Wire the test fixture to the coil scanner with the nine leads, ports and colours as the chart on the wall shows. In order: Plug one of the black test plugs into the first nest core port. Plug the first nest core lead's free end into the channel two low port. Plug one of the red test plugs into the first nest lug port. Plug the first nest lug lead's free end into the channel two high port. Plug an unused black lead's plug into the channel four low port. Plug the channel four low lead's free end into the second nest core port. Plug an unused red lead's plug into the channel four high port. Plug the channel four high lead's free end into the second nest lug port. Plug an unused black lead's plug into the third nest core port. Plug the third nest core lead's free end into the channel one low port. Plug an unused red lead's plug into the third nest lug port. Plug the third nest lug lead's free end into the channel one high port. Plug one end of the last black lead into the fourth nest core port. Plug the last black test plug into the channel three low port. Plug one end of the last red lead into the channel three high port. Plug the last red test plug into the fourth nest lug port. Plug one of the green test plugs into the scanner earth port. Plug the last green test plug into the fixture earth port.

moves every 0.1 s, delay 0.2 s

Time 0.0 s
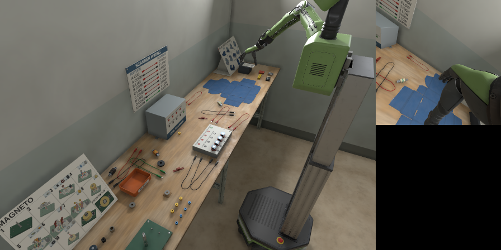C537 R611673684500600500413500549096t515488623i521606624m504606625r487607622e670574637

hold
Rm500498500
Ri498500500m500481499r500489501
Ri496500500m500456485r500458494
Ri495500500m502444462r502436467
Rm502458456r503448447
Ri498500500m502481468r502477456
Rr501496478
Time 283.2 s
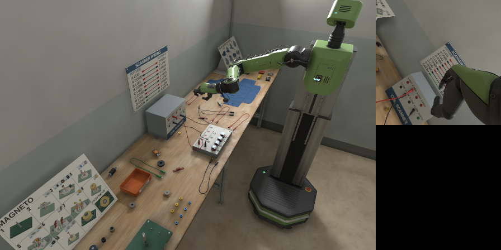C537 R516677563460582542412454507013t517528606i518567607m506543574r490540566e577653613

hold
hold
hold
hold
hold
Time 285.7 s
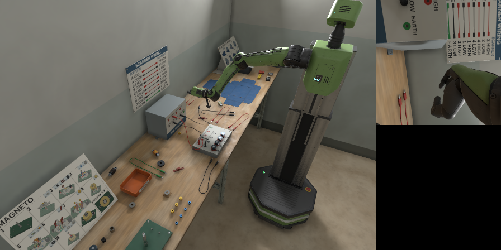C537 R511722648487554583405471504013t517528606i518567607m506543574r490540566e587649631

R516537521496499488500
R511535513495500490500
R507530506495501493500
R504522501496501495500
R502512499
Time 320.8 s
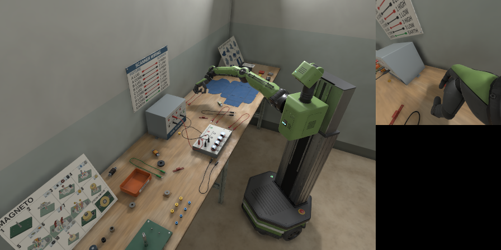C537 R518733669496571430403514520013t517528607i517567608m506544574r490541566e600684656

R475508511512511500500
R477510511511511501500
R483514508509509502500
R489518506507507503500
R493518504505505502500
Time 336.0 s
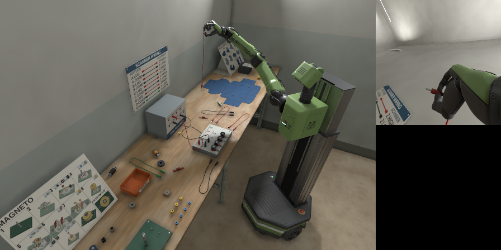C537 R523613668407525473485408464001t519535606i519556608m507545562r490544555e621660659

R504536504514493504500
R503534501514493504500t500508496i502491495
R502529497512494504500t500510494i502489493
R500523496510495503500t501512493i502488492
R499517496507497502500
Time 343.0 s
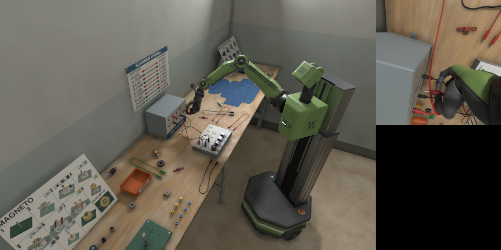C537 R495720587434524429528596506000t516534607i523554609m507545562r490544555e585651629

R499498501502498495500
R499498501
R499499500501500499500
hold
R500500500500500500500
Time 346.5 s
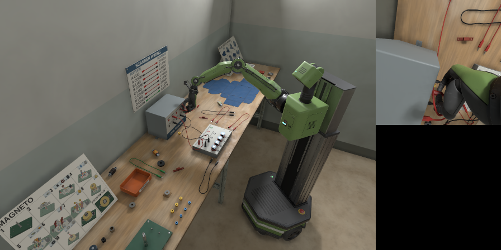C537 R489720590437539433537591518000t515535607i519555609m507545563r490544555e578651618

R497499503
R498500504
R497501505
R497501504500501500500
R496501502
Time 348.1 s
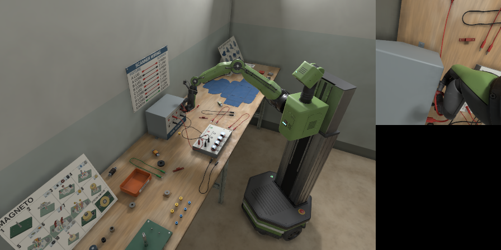C537 R487720591436540434536591519000t514535606i519555609m507545563r490544555e577652617

Rt504498500i500505498m500498508r500498506
R502499500t504494500i499510499m500500507r500497507
Rt503494500i498510500m499500506r500498507
Rt502494500m499500504r500499505
Rt501496500i499502500
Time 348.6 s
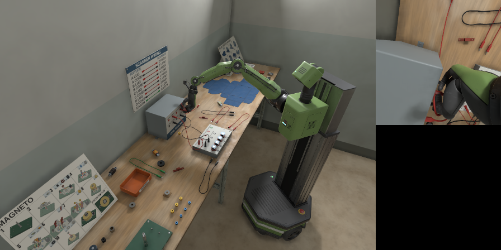C537 R488720591437539433537591518008t517531606i518563608m507544571r490540563e578652618

hold
Ri500499500
hold
R503499503498499499500t500497500i500501500
R511497512495497497500
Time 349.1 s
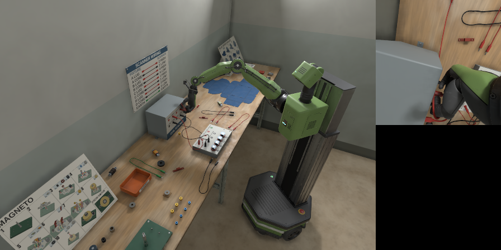C537 R488720591437539433537591518012t518528606i517565608m506543574r490540566e578652618

R519496519492495496500
R523496521490494495500
R525496518490493494500t500500501
R525496515491492493500t499500501
R525495514491492493500
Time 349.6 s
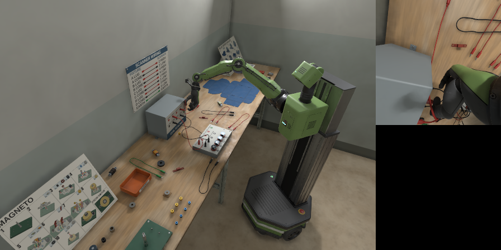C537 R498719600446534423543590509014t518526606i517566608m506543574r490540566e583655630

R525495512491492493500t500501500
R524495511492492493500
R520495508494493494500
R514496505496495496500
R507498502t500501500
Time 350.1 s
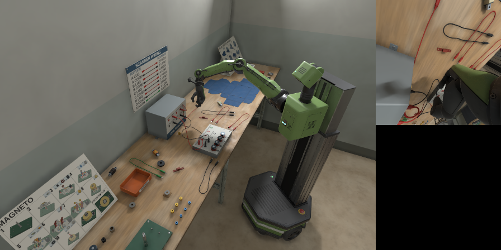C537 R511716606462527412553585503013t518527607i517566608m506543574r490540566e587660637

R502499500499499500500
hold
hold
R500497512499503498500
R500494525498506496500
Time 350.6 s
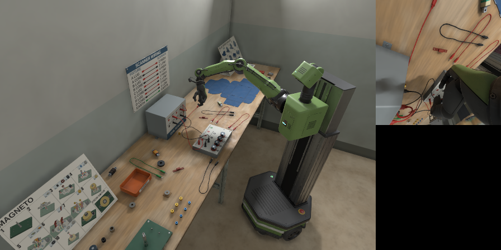C537 R513715606464526410554584502013t518527607i517566608m506543574r490540566e587660638

R502492537496509495500
R505491543495510495500
R509491547495511494500
R512492547495511494500
R515494545495511494500
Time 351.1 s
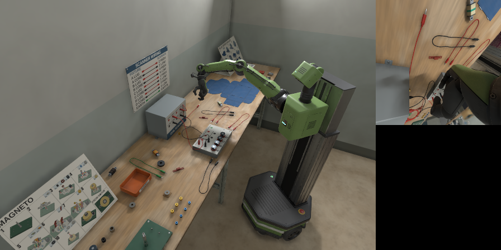C537 R514711627452524416561579487013t518527607i517566608m506543574r490540566e590666644

R517495543495511494500
R518496537496509494500
R517497531496508495500
R514498523497506496500
R511499517498504497500
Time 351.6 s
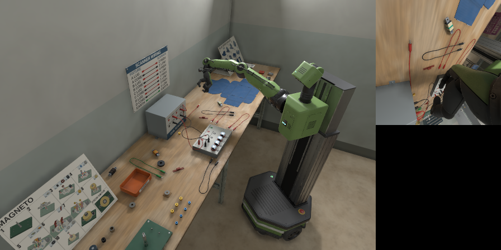C537 R522708649439523424564570469013t518527607i517566608m506543574r490540566e594674650

R506499509
R502500502
R500500500500500500500
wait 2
R500497499
R500493499e500495500
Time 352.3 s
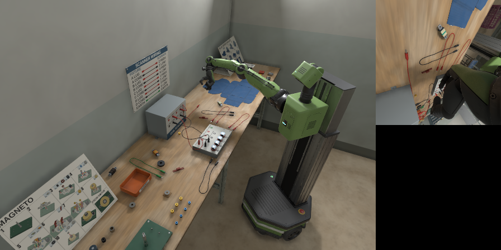C537 R525708654436523426565568465013t518527607i517566608m506543574r490540566e595676651

R500488499e500489500
R500484500e500484500
R500480500e500481500
R500477500e500479500
R500473499e500477499
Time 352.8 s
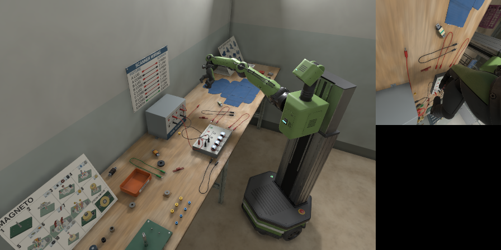C537 R525702654436523426565568465013t518527607i517566608m506543574r490540566e595669651

R500476499e500478500
R500478500e500479500
R500479500e500479500
R500479500e500479500
R500478500e500479500
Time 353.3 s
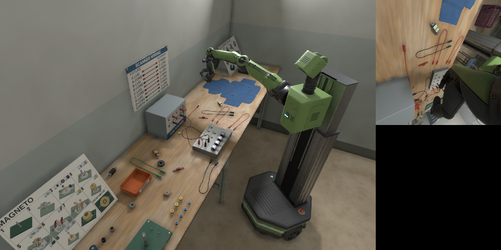C537 R525689654436523426565568465013t518527607i517566608m506543574r490540566e595657651

R500480500e500480500
R500479499e500480500
R500480500e500480500
R500479500e500479500
R500480500e500479500
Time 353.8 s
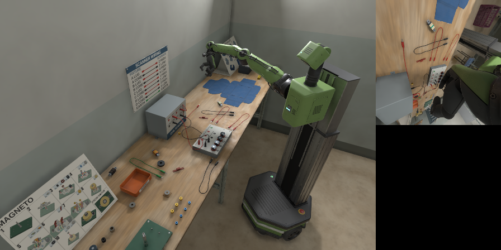C537 R525677654436523426565568465013t518527607i517566608m506543574r490540566e595646651

R500479499e500479500
R500479500e500479500
R500478500e500479500
R500479500e500480500
R500479499e500480500
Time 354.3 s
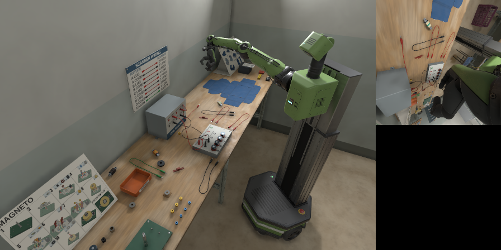C537 R525666654436523426565568465013t518527607i517566608m506543574r490540566e595634651

R500480499e500480500
R500480500e500480500
R500479500e500480500
R500480500e500480500
R500480500e500480500
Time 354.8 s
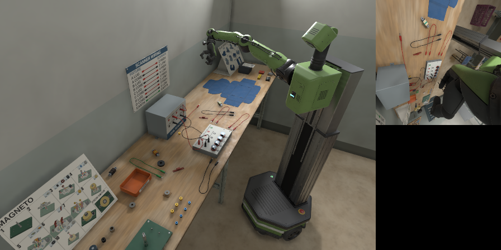C537 R525654654436523426565568465013t518527607i517566608m506543574r490540566e595623651

R500481500e500480501
R500485500e501481501
R500489499e501486501
R500493500e500493500
R500497500
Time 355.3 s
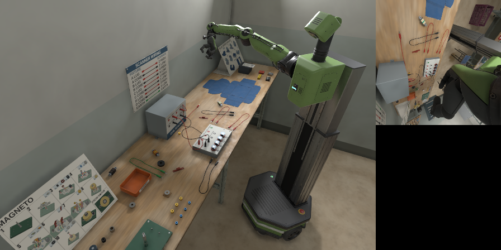C537 R525645654436523426565568465013t518527607i517566608m506543574r490540566e595613651

R500499500
hold
hold
B500500502
B500500512
B500500527
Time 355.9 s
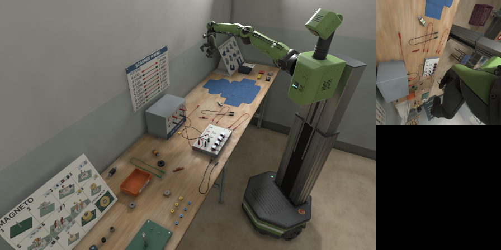C537 R525644654436523426565568465013t518527607i517566608m506543574r490540566e595612651

R498500497 B500500543
B500500555
B500500564
R500499498 B500500569
B500500570
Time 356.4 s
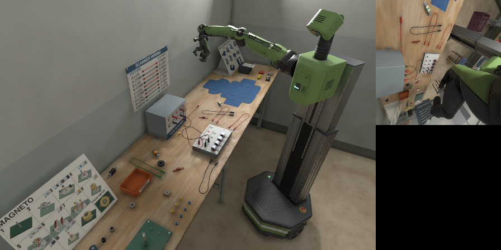C537 R509644627450523417570567476013t518527607i517566608m506543574r490540566e579612636

B500500567
B500500560
B500500550
R501499501 B500500537
R501499502 B500500521
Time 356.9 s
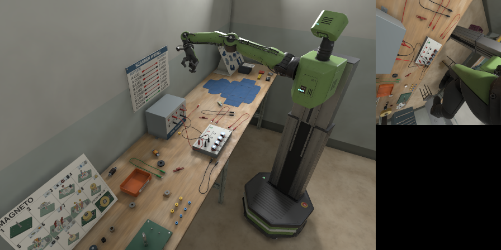C537 R496644584471523407574567494013t518527607i517566608m506543574r490540566e562612610

R501500503
R501500503
hold
hold
hold
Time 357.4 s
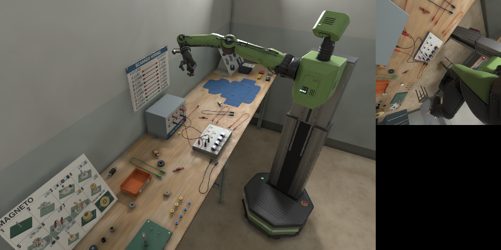C537 R495644579474523406574568496013t518527607i517566608m506543574r490540566e560612606

R495506504500505499500
R490514510501510499500
R486521517501514498500
R484524520501517498500
R484526522501518498500
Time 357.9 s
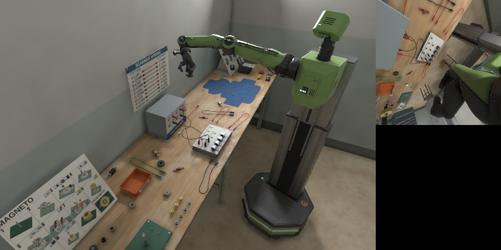C537 R491649583463524410574566487013t518527607i517566608m506543574r490540566e560615608

R484526523501519497500
R485526524501519497500
R487526525501519497500
R488526526501519497500
R489526527501519497500
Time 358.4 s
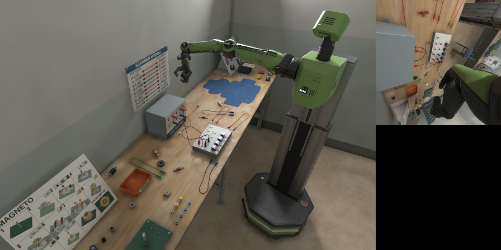C537 R482664596436528429568563463013t518527607i517566608m506543574r490540566e563623614

R490526528501519497500
R492526528500519497500
R494526528500518497500
R495526529500518497500
R496527529500519497500
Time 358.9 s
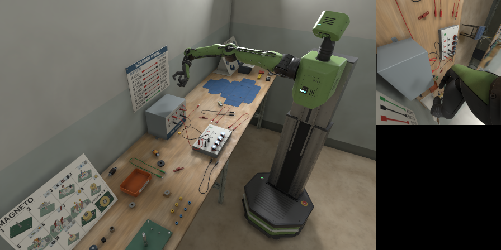C537 R476679613417533455555559441013t518527607i517566608m506543574r490540566e566630618

R497527529499519497500
R499526529499519497500
R501526530499519497500
R503527529499519497500
R504526528499518497500
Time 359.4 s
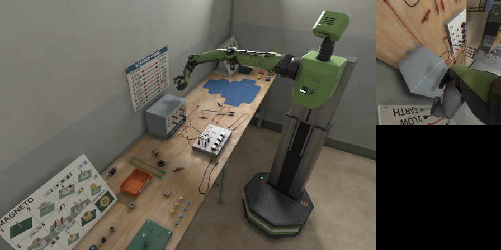C537 R474694630408538486534556424013t518527607i517566608m506543574r490540566e570638623

R505526527499518498500
R505526526498519498500
R506524524498519498500
R506523523498519498500
R507523522498519499500
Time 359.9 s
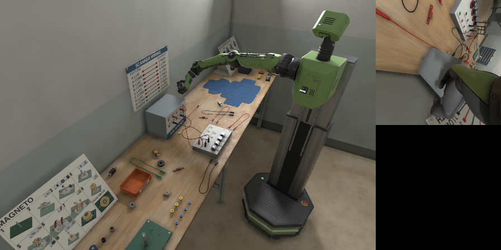C537 R477708646411542517508552415013t518527607i517566608m506543574r490540566e574644626

R507521520498518500500
R508520519498518500500
R508519518497519500500
R507518516497519501500
R507516515497518501500
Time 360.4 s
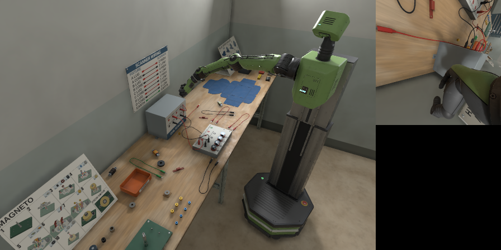C537 R481720658422544545478548415013t518527607i517566608m506543574r490540566e578650628

R507515513497518502500
R508514513498519502500
R508513511498518503500
R508511510497518503500
R508511508497518504500
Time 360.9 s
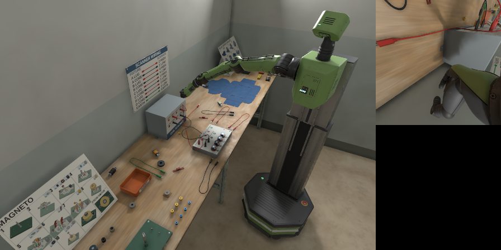C537 R486728667441544567448542426013t518527607i517566608m506543574r490540566e581655629

R508509507498518504500
R509508505498518504500
R509507504497518505500
R509506503497518506500
R510505502498518506500
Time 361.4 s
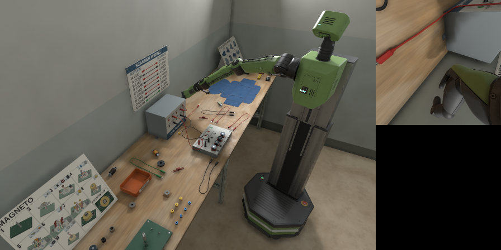C537 R492733671463545581422533446013t518527607i517566608m506543574r490540566e583658629

R511505501498517506500
R511503499498517506500
R511502498499517507500
R511502498499517507500
R512501496499517508500
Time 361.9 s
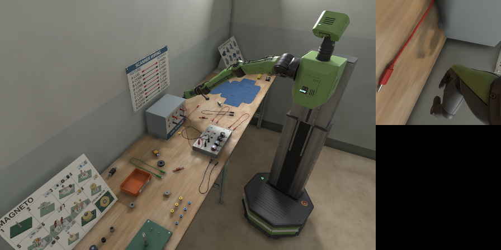C537 R498736672486545588406521474013t518527607i517566608m506543574r490540566e584662628

R512500495499517508500
R513499494499517508500
R514499493499517508500
R514497492500517508500
R514497490500517509500
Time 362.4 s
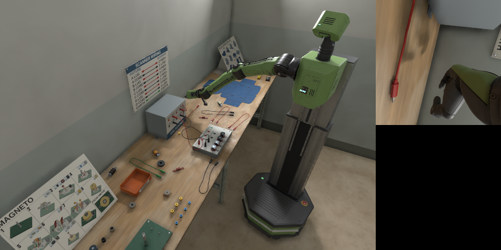C537 R506736669508547588400506506013t518527607i517566608m506543574r490540566e585665626

R515497489500516509500
R516499490500515508500
R514507491497514506500
R511516493495511505500
R508520495494507503500
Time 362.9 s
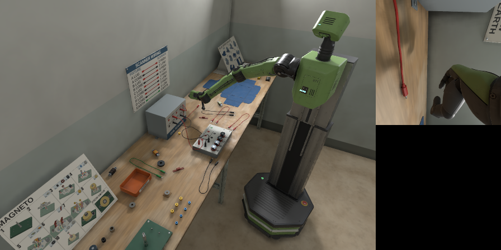C537 R514737664525551582407491535013t518527607i517566608m506543574r490540566e585670623

R504519496494503501500
R502512498
hold
hold
hold
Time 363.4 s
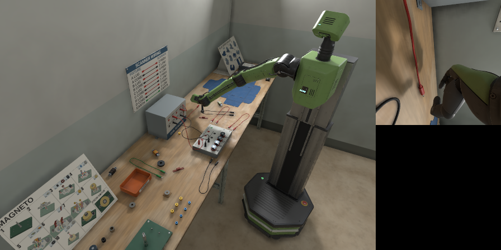C537 R517744662529558576409492541013t518527607i517566608m506543574r490540566e586675620

R499506499498499497500
R499513498497497495500
R499517498495497496500
R499518499495498498500
R500515499495499500500
R500511499496499501500
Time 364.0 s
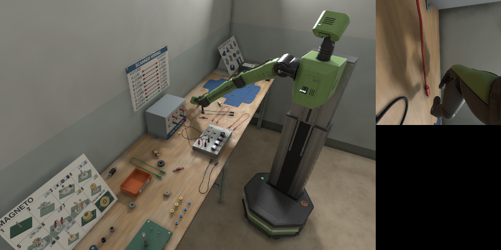C537 R516750661530560574408499539013t518527607i517566608m506543574r490540566e585678616

hold
hold
R500500500
hold
hold
R500502499499500500500
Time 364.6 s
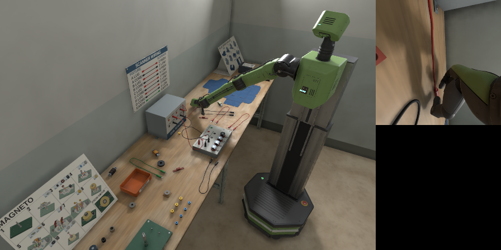C537 R516755661529564571407500538013t518527607i517566608m506543574r490540566e585679615

R500504499498500501500
R500505500
R501504501499500500500
R500504500498500500500
R500500500500500500500
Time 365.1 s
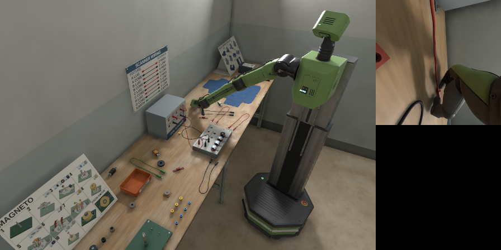C537 R516756661529565570407501538012t517527606i517566608m506543574r490540566e585680614

hold
hold
hold
Rt501500500
hold
Rt501500500i500499500
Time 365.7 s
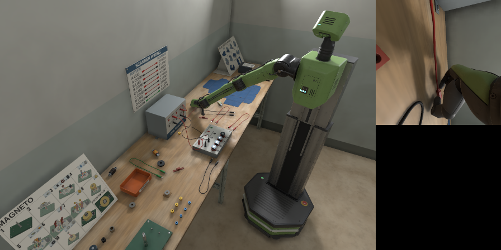C537 R516756661529565570407500538012t517528606i517566608m506543574r490540566e585680614

R500501500t501505500i501495500
hold
R501501500
Ri500495500
Ri500495500
Rt500502500i500495500
Rt500503500i500495500
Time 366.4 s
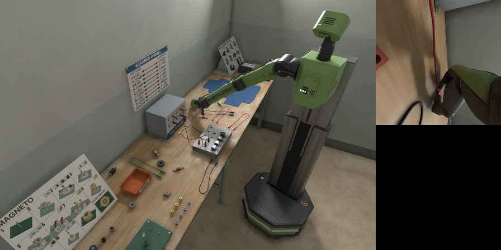C537 R516756661529566570407500538005t517532606i518562608m506543574r490540566e585680614

Rt500503500i501495500
Rt500503500i501495500
Rt501502498i501496498
Rt501509494i502490493m500500498r500501498
Rt502515490i503484489m501500497r500500497
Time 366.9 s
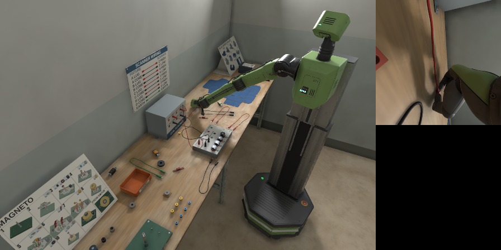C537 R516756661529566570407500538001t517535607i518558609m506543574r490540566e585680614

Rt502517490i503483489
R498493499502500500500t502518490m500500497r500500497
R492480498504500501500i503482489m500500497r500500497
R482468500505498503500t502516491i502484490m500500497
R474463502504495505500t501512494i501488493m500500497r500500497
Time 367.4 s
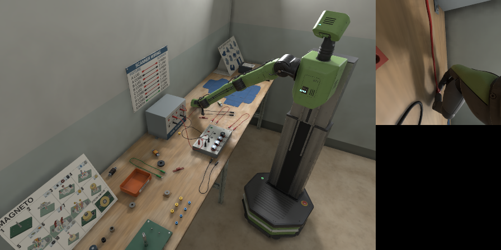C537 R515754661528564571407499538000t518535606i520557608m506543570r490540562e585678616

R471469506502490507500t501508496i501491495m500500497
R472482510498486508500m500500497r500501497
R476491511494484507500t501509495m500500497
R479494508493483506500m500501498r500501498
R483495504492482505500t501511493i502489493r500501499
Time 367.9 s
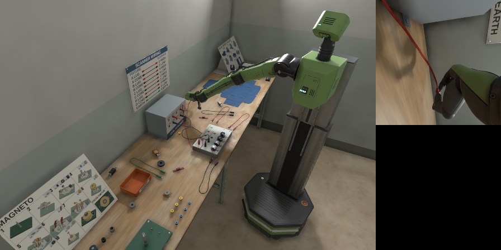C537 R501740664509565575403488522000t518535606i518557608m507543565r490541558e583669621

R485494501491483504500t502513492i503487492m500501499r500501499
R488493498490483502500t502515491i503486491m500501499r500501499
R490493495489483501500t501511494i502490494r500501499
R492491494488484499500t501508495i502492495r500501499
R494489493488485498500
